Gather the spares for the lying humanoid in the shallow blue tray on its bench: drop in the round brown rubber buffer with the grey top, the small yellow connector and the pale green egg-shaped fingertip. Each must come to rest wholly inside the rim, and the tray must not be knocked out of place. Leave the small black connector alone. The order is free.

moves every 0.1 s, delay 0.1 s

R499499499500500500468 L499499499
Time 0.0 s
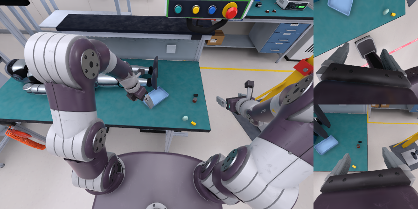C557 R585635351505563577598484507094e558540276 L480644350527596506579481441094e456540299

R497507499500498500500
R494519500500495501500
R489533501500491502500
R486544501500487503500
R483552501500483504500
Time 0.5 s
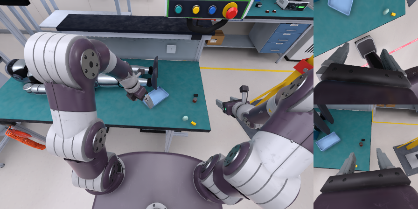C557 R581648351494564577597486519062e567547285 L480644350528596506579481442094e456540299

R481555501499481505500
R481554500499481505500
R481555499499480505500
R481554499500480505500
R481555500500480504500
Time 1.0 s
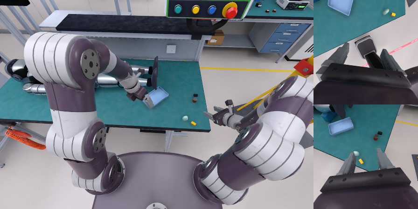C557 R572676352463562569586495551062e585572302 L479644350528596506579481442094e456540299

R482553500500482504500
R482550501499485503500
R484543502499489502500
R488533503500494501500
R493520502
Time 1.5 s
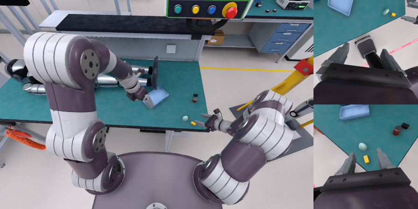C557 R563700353444560557571500570062e590597312 L479644350527596506579481442094e456539299

R497508500500499500500
hold
hold
R499499500
R499499500
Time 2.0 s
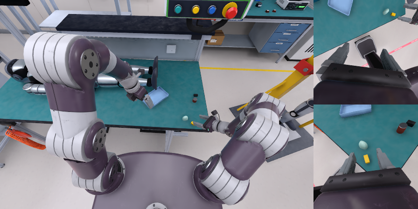C557 R563703354443560556570500571062e590599313 L479644350527596506579481442094e456540299

hold
R499498499
hold
hold
R498501500
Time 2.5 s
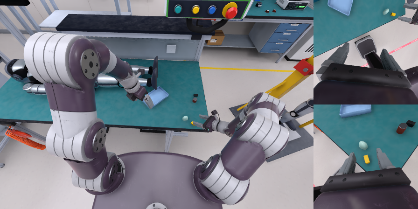C557 R563702354443560556570500571062e590599313 L479644350527596506579481442094e456540299

R495512501
R492523503500501499500
R491528503
R492525503
R495519502
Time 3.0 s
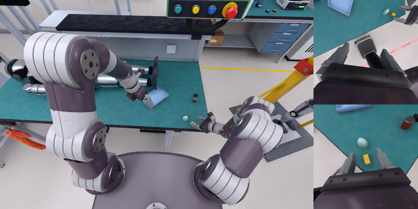C557 R559713355444560557571500571062e588609316 L479644350527596506579481442094e456540299

R497512501
R498506500
hold
hold
R500499499500500500460
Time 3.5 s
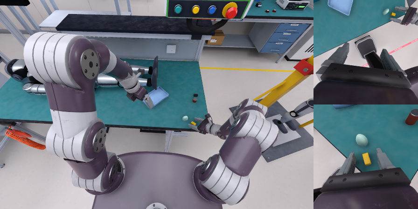C557 R559717356444560557571500570062e587613316 L479644350527596506579481442094e456539299

R500499499500500500460
R499499499500500500460
R499499499500500500478
R499497499
R500488499
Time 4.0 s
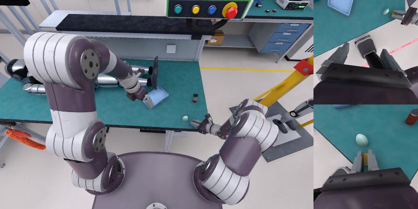C557 R559716356444560557571500570017e587613316 L479644350527596506579481442094e456540299

R499478499
R499470499
R498468499
R499478500
R499490500
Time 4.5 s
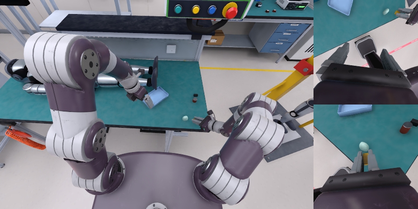C557 R559704356444561557571500570017e587600315 L479644350527596506579481442094e456540299

hold
hold
hold
hold
hold
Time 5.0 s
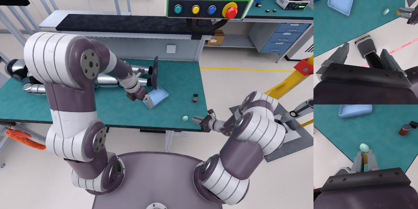C557 R559704356444560557571500570017e587600315 L479644350527596506579481442094e456540299

R500499498
hold
hold
hold
R491493504
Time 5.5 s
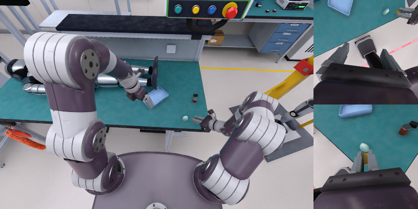C557 R559704355444560557571500570017e587600315 L479644350527596506579481442094e456540299

R481487511
R469485518
R461487523501500500500
R455489527
R453490529501501501500
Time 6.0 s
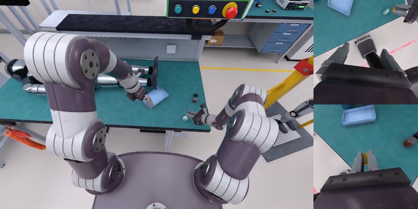C557 R544698365444561557571500571017e572594322 L479644350527596506579481442094e456540299

R452492529
R452494529
R452497528501500501500
R452498529
R452500529
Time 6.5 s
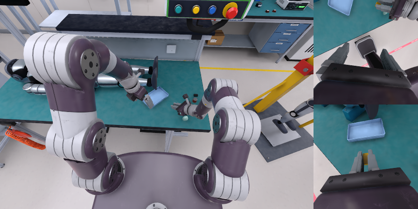C557 R519696381444560557571500570017e551595328 L479644350527596506579481442094e456539299

R452502529
R453505529
R453507529501501500500
R455510528
R457512527501501501500
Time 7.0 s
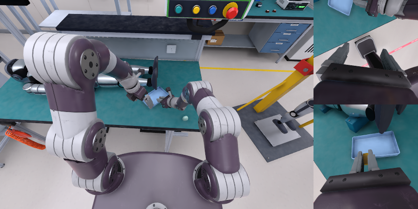C557 R495700396444560557571500570017e533604332 L480644350527596506579481442094e456539299

R461516525
R466518521
R474520516
R483519511
R492517507
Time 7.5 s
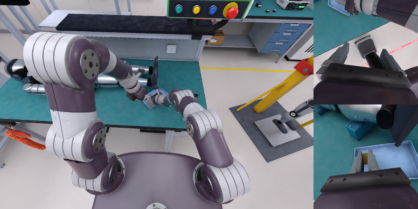C557 R479710406444559558572500570017e524621332 L480644350527596506579481442094e456539298

R497514503
R500509501
R501505500501500500512
hold
hold
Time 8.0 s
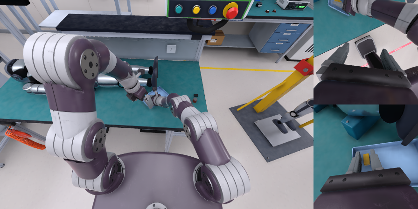C557 R477715407444559558572499570029e523627332 L480644350528596506579481442094e456539298

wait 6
R501499499
hold
hold
hold
R504488495
R509477491500501500500
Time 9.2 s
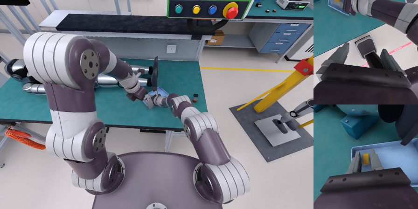C557 R478714407444559558572499570029e524625332 L480644350528596505579481442094e456539298

R520472485500502500500
R531475477499503500539e513458501 Le501501501
R540479472499506500500
R544485470499508500500
R547489469500509500500
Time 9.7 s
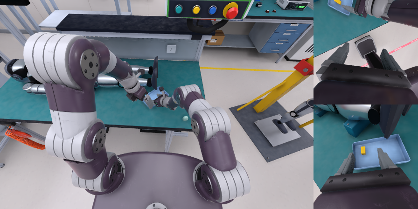C557 R495702396449559563578500563068e530605331 L480644350528596505579481442094e456540299

R547492469500510500500
R547494469499510500500
R548495469499511500500e524488487
R549497469499511500500e526491482
R550498468499511500500e527495476 Le500500500
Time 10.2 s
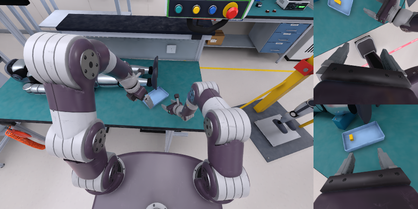C557 R519699380462560570588500548068e543596324 L480644350528596505579481442094e456539298

R549499469500510499500e527498474
R548501469500510499500e527500472 Le500500500
R547503470499509500500e527503471 Le500499500
R542504474499507500500e525504472 Le500498501
R532509482500505499500e519509482 Le500499501
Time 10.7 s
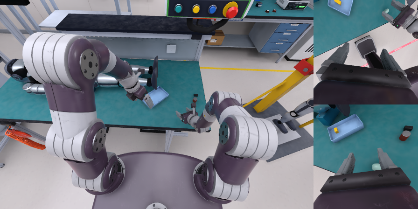C557 R543699365473560575594501533068e556596311 L479644350528596506579481441094e456539299

R521512490500503499500 L500500499
R510509496
hold
hold
hold
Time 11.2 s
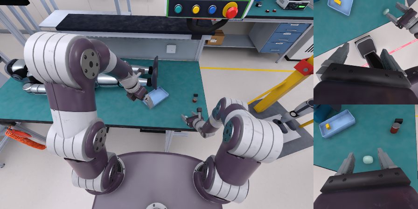C557 R548703363475560576595500531068e560600309 L480644350527596505579481442094e456539299

R500499498
hold
R500506501
R498517505
R497524507
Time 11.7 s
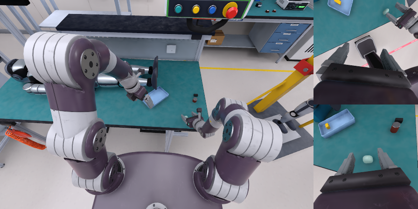C557 R548706364475560576595500531068e560603310 L480644350527596506579481442094e456539299

R497524506
R498519504
R499514502501500500500
R499508500
hold
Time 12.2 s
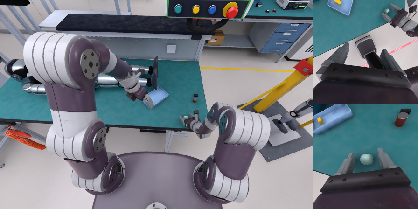C557 R547716366475560576595500531068e559613312 L480644350527596506579481442094e456539299

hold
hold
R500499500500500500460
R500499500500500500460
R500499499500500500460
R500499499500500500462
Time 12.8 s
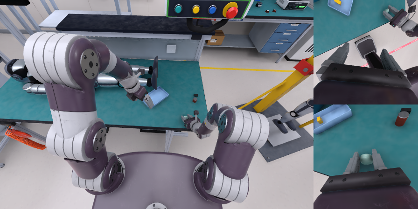C557 R547716366475560576595500531036e559613312 L480644350527596506579481442094e456539299

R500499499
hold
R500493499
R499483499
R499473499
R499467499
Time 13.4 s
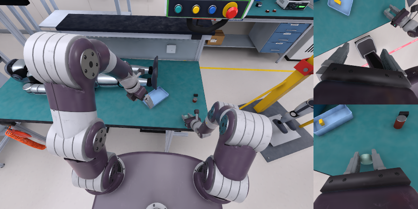C557 R547710366475560576595500531037e559607311 L480644350527596505579481442094e456539299

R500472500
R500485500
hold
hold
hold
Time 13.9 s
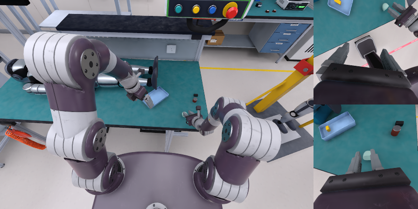C557 R547703367475560576595500531000e559600310 L480644350527596506579481442094e456539299

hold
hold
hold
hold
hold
